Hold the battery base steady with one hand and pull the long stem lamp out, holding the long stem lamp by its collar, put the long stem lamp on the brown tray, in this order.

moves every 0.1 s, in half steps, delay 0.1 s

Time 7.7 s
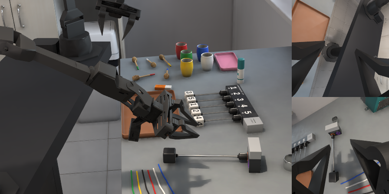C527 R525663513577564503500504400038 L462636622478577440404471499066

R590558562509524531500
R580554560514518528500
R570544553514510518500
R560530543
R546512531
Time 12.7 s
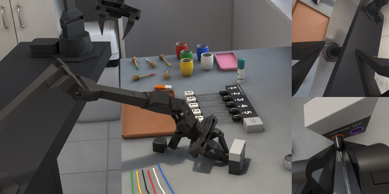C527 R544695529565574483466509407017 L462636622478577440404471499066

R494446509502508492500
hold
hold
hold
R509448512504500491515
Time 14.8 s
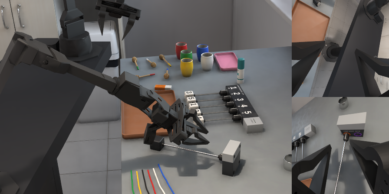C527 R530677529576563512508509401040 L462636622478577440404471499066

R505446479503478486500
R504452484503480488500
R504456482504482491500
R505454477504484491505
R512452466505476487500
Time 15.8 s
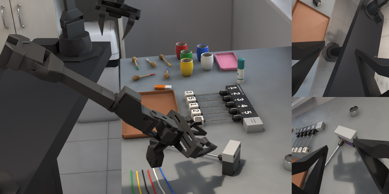C527 R530672516569557546549510413055 L462636622478577440404471499066

R520476441498448491500
R522478441496450493505
R526484449494450492500
R531490456491452494500
R532496470489456493500
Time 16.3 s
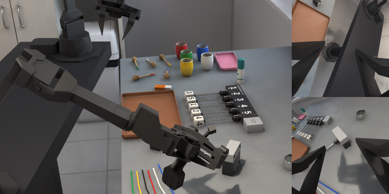C527 R534673506550557565576507436065 L462636622478577440404471499066

R531498483490460491500
R530498497492468490500
R530498505494478490500
R525492506496488491500
hold
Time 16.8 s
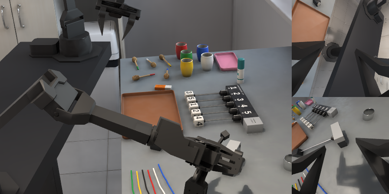C527 R538677504537560571588502452065 L462636622478577440404471499066

hold
R509476504499498494500
R509476506499498494495
R511484515498494491500
R516494528495490488495
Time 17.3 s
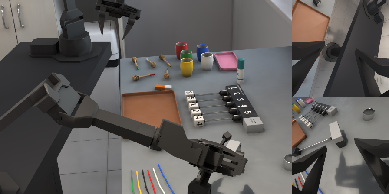C527 R538677504537560571588501453060 L462636622478577440404471499066

R520506546493486486500
R525512561492482484500
R529518568492484484500
R530520567493488486500
R528516556
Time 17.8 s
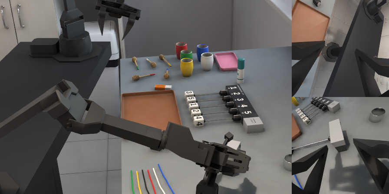C527 R542686514533562571592494462055 L462636622478577440404471499066

R524510545
R522498530
hold
hold
hold
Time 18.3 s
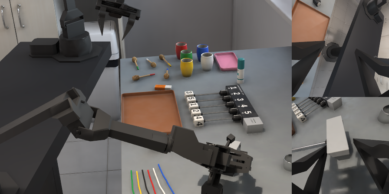C527 R544690518533562571593493463055 L462636622478577440404471499066

hold
R511474507501500494460
R511474507501500494460
R511472507501500494466
hold
hold
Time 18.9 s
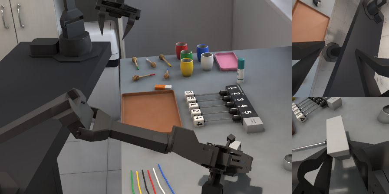C527 R544690518533562571593493463029 L462636622478577440404471499066

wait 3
R509454506 L502484490
R506434508 L502482482497502495500
R501404513501504494500 L503482472496504493500
R493372519502508492500 L502482464496506491500
R482340533503520488500 L506482458496506489500
R466322549505532487500 L507484452496506489500
R439334566505542487500 L507486446497508487500
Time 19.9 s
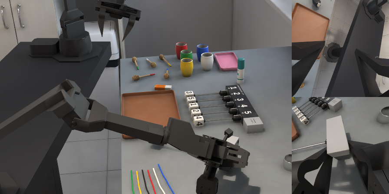C527 R541681519536564568590495457029 L463636618479577440403475502066

R414358576507546487500 L505488442497508487495
R404390578507548489500 L506492440497510485500
R400416575508550494500 L506496438497510485491
R402434569507552496500 L508500438497510485500
R400444567507552496500 L508504438497510485496
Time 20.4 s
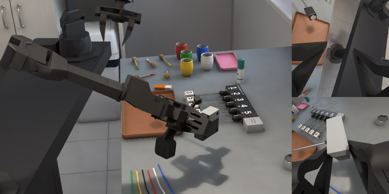C527 R521667534558563552569495428029 L464638607481580443402483508057

R398446566508550494500 L510506441497510485500
R396446568508548492500 L511506443497510485496
R393450569506546491500 L511506445497510485500
R388452572505546489500 L511508445497510487495
R382456573505544487500 L508508447495510486500
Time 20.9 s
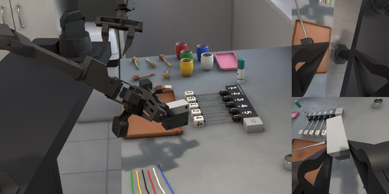C527 R502665546571562533545495411029 L466643598484582445401489513044

R380456574506542485500 L508510450495508486496
R382458573506544485500 L504510456495508486500
R389460570507546487500 L503508460497508487500
R392464567506546491500 L503506462496508489500
R398470566508544494500 L504504464496508489500
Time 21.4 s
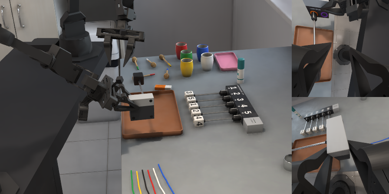C527 R476663561581558507513494401029 L467650590486584447402496519040

R407476562507540496500 L503502470494506490500
R419476557507536496500 L504500474
R435476550507528496500 L502496476
R449476543507518496500 L501492478495502495500
R467478533507510496500
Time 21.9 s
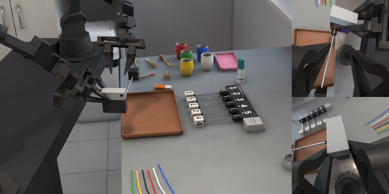C527 R461663570581557489491494401029 L467654587488584447402499521040

R484478523 L499482485
hold
hold
L497492479495502495497
L495506468496504493500
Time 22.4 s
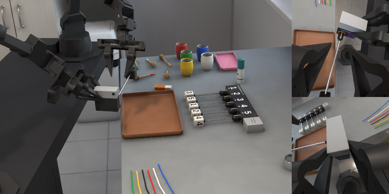C527 R457663572581557487488494401029 L467655586488584447402499521039

L492518457496506491500
L491522453496506489500
L492520455
L493514459496504493500
L497502469
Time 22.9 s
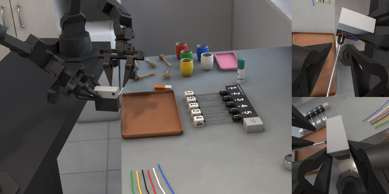C527 R457663572581557487488494401029 L466664580490585449403503525037

hold
hold
hold
L500484482
L498492475497500497500
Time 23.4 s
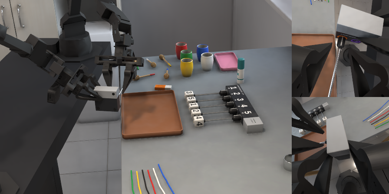C527 R457663572581557487488494401029 L466665579490586449403503525037

L495500468
L491502467497500497500
L491502467
L493498468
L498492473
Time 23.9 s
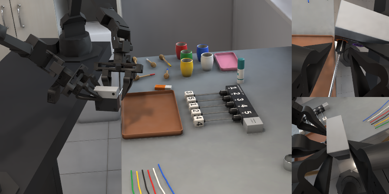C527 R457663572581557487488494401029 L464670575490586450403503525037

L499484479
hold
hold
L499476487495500497463
hold
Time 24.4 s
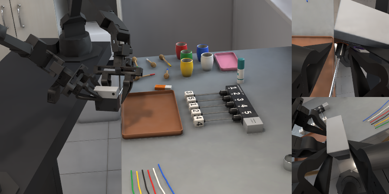C527 R457663572581557487488494401029 L464672574490586450403503525019

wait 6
R503480507505502495500 L507476496495498497500
R504482501503504497500 L516478504499496498500
R505484495 L523480516501494496500
R506486491500506498500 L533482526503490497500
R510488484500508498500 L541484536503488497500
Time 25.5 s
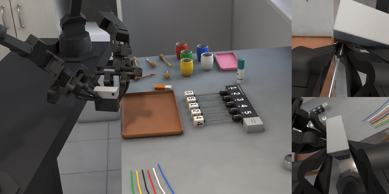C527 R456663573581557487488495401029 L464672574491587451403503524018

R512490476499510498500 L549484544505486495500
R518492467499514498500 L560486551507484496500
R522494460496516499500 L569486557512482495500
R523494456 L577490567516480493500
L584492579520476492500
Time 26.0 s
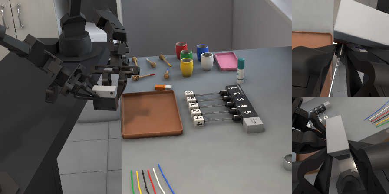C527 R455663574582557489490495401029 L462671577493589454402503519018

R526496451 L588496589522474493500
L595500594524474493500
L598502589522476493500
L598502581
hold
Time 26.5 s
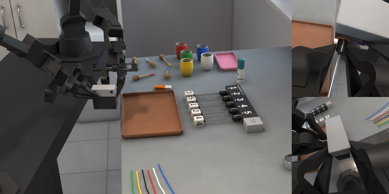C527 R455662575582557490492495400030 L462671581497592460401503514018

hold
L597502566508484494500
L598502564503482495500
L596502562499482496500
L596502562499482496500
R530496441 L596502562499482498500
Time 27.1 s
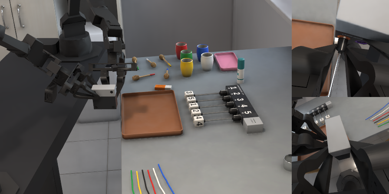C527 R455663575582557490492495400030 L462671581498591458401504514018

L596502562499482498500
L596502562500482498500
L594502561500482498500
hold
hold
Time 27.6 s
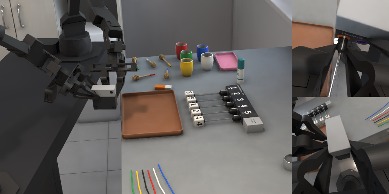C527 R455663575582557490492495400030 L462672581497588453401504514018

R530494450496520499500 L585498542504490499500
R529490457499518498500 L572496525502496499500
R527488465500516498500 L558490505498502500500
R524484475502512499500 L544484488496506499500
R522482485503508497500 L528480478494510499500
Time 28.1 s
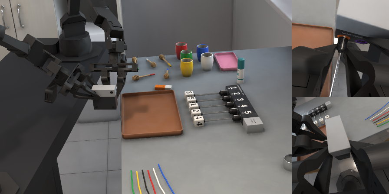C527 R455663574582557489490495401030 L463672580495588453402504518018

R517478496505504497500 L515476473492512498500
L506474475
R509478506
L498474483493504496500
hold
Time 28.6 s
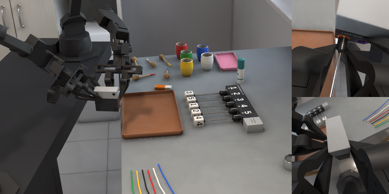C527 R457663572581557487487495401030 L465672578492588453403503522018

L498474483493504496500
hold
hold
R506478510505498495500 L497474485493504496511
hold
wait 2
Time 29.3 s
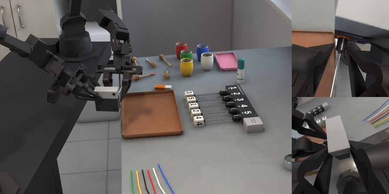C527 R457663573581557487488495401029 L465672577492588453403504524029

hold
L496474481494500499500
L495472476494498499500
L492474473494496499500
L492474473495496497500
L493476476
hold
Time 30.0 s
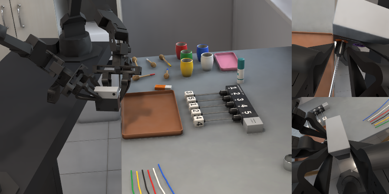C527 R457663573581557487488495401029 L464672575492588452402503521029

hold
hold
hold
L501476488492500498471
hold
hold
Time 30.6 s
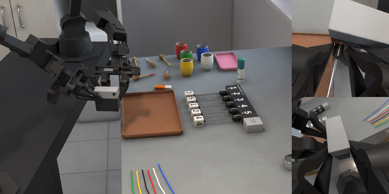C527 R457663573581557487488495401029 L464672575493588452402504521018

L495476486494500499500
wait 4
R508482500503502497500 L506476499496496499500
R510484492503504497500 L516476510497492497500
R512490482500508498500 L526476522499488498500
R515494473498510500500 L535474535499486496500
R519498461496514499500 L546476542501484496500
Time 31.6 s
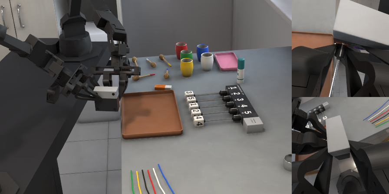C527 R456663573581557488489495401029 L463672576494587452402504518018

R524502450494518501500 L557478546501482496500
R530506441 L567478549501482496500
R534510434491524502500 L574478552503482495500
R535510430 L579478556
R536512426 L583478557505482495500
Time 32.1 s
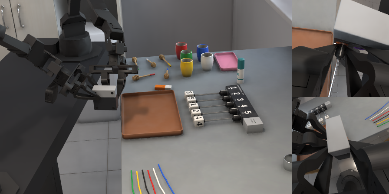C527 R455663574581557489490495401030 L462672578496588452401503515018

R535508428491526502500 L584476553
L554464525
L512458503
L499458494493500496500
hold
L500458492
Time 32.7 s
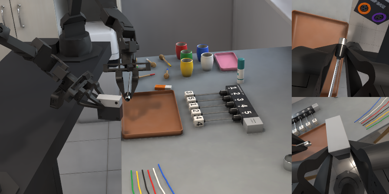C527 R459666565578558477479490403030 L474674586500590456400503507018

R505488503 L502458490
R522488495500492498500 L512460482493502496500
R547488484500482498500 L525464473495504497500
R580482467500472498500 L545470457495506497500
R608470453505464497500 L560486453498506500500
R623460447505458497500 L569490452498506500500
R628462446505454497500 L568488454498506500500
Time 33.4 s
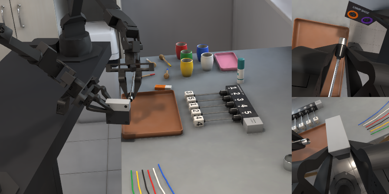C527 R470668560580559489495488401030 L478674580498590457401503511018

R626466445507454497500 L557484460498504500500
R624470445507452497500 L547482466498504500500
R626468443508454500500 L532478477
R626464445508456500500
R617460456509460498500
